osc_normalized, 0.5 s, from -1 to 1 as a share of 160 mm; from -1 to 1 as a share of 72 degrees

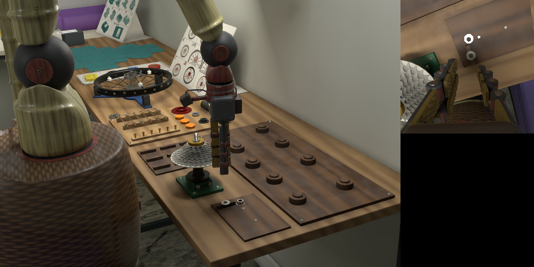R 402 -83 923, -1 1 -100, -22 -98 -1, 31. Camera -1 -1190 1487, 28 88 -38, 94 -32 -6

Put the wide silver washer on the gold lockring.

[0.008, -0.047, -0.326, 0.000, -0.001, 0.217, 0.53]
